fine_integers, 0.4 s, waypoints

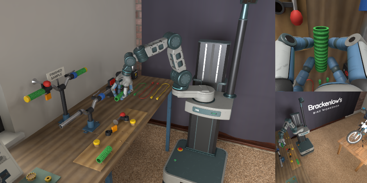R 377 -482 935, 1 -29 -96, -69 -70 20, 46, tips 0 -33 157, 32 0 157, 0 33 157, -33 0 157. Base. Camera 1513 204 1570, -81 -40 -42, -44 90 -2
37707,-48161,93492,26666,-10588,1756,4631,0,-3258,15715,3210,0,15742,0,3274,15667,-3282,0,15684,0,0,0

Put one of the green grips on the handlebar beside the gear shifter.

30951,-54279,95451,26194,-10496,1997,3142,0,-3026,15673,2802,0,15632,0,3020,15572,-2937,0,15582,10,0,0
